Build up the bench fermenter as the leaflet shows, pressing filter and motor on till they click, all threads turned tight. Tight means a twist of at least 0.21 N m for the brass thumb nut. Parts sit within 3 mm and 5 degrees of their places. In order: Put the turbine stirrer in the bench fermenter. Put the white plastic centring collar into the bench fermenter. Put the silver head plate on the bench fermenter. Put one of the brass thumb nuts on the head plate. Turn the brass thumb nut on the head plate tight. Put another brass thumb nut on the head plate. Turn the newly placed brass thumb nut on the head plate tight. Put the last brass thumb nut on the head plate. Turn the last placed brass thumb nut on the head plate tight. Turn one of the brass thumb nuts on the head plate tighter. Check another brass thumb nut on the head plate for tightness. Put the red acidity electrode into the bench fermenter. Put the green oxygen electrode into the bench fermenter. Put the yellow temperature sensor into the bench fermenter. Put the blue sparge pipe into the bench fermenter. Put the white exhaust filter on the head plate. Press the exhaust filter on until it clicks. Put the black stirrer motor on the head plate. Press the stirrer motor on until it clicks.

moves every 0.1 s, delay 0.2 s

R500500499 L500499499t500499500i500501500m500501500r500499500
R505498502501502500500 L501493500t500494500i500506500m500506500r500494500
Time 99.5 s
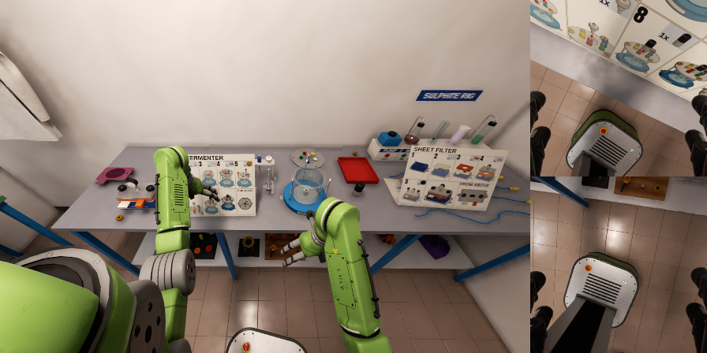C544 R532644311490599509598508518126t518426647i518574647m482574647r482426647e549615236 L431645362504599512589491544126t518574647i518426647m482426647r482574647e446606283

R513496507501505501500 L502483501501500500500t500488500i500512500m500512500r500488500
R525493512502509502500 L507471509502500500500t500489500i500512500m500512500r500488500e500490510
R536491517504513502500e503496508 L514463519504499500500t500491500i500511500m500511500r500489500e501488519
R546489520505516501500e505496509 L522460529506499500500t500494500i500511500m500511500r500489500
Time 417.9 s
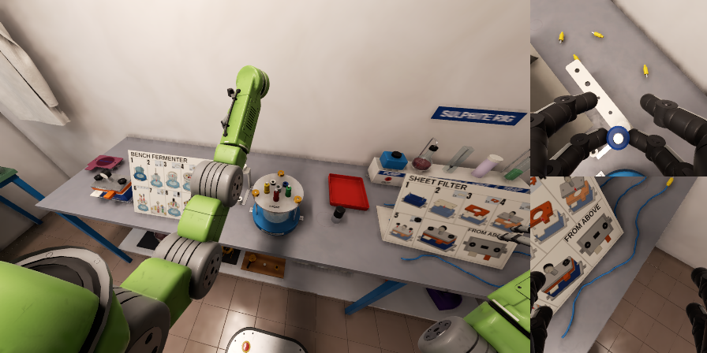C544 R668608293553582523539500408126t518426647i518574647m482574647r482426647e583605249 L471590414468583546582500557037t518527647i518473647m482484645r482515645e472573319

L532494479499518500500
L532496479499518500500
L531497479499518499500
L530498479500518499500
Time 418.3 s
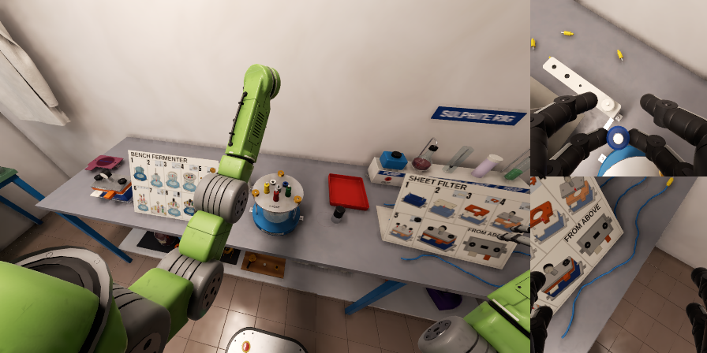C544 R668608293553582523539500408126t518426647i518574647m482574647r482426647e583605249 L486587406481583553594500533037t518527647i518473647m482484645r482515645e475576311

L529499479500518500500
L529500480499518500500
L528501480499518500500
L528502480500518499500
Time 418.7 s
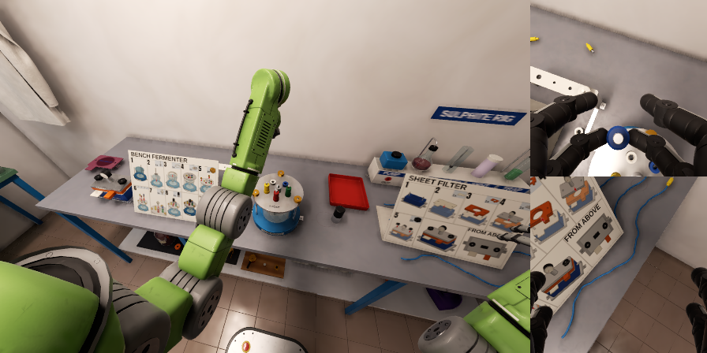C544 R668608293553582523539500408126t518426647i518574647m482574647r482426647e583605250 L500587398496583556600500507037t518527647i518473647m482484645r482515645e477580305

L528503481500518499500
L527504481500518500500
L526507481499518500500
L521510484499515499500
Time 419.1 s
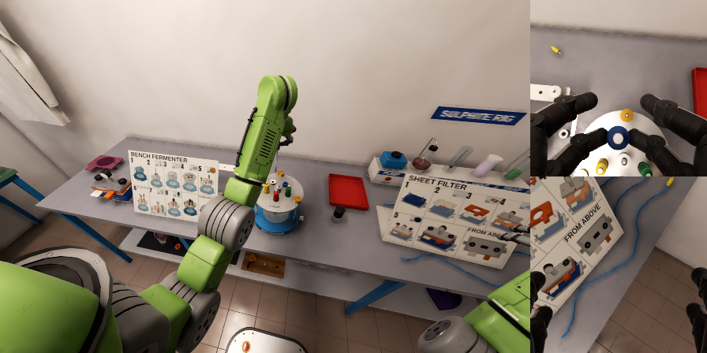C544 R668608294553582523539500408126t518426647i518574647m482574647r482426647e583605250 L511588391509583555599500484037t518527647i518473647m482484645r482515645e478582302

L516512488500511499500
L508513494500506500500
L502513498
L499512499
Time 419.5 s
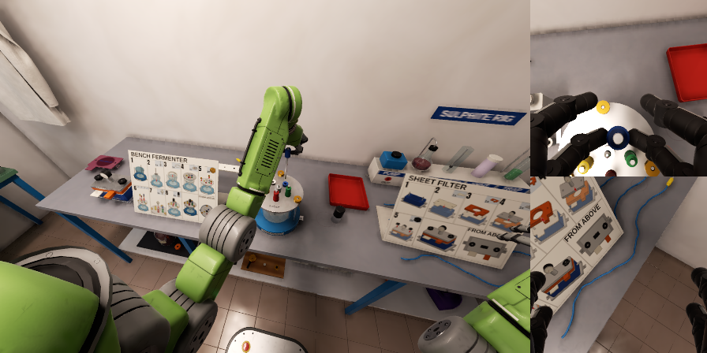C544 R668608294553582523539500408126t518426647i518574647m482574647r482426647e583605250 L520593385520583552593500465037t518527647i518473647m482484645r482515645e478587298

L498510499
L498509499
L498509499
L498505499500501499500
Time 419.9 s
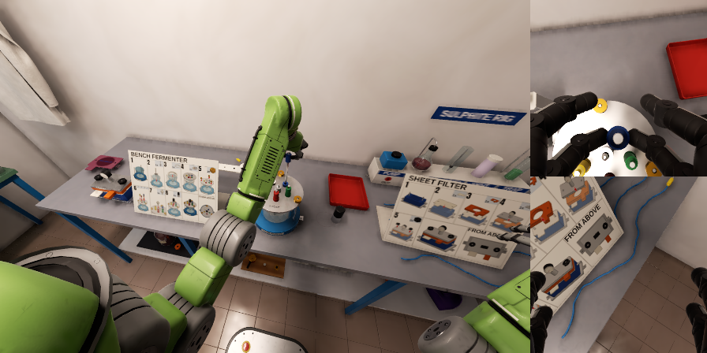C544 R668608294553582523539500408126t518426647i518574647m482574647r482426647e583605249 L521597385520583552593500464037t518527647i518473647m482484645r482515645e478590297

hold
L498499499500500500500
hold
hold
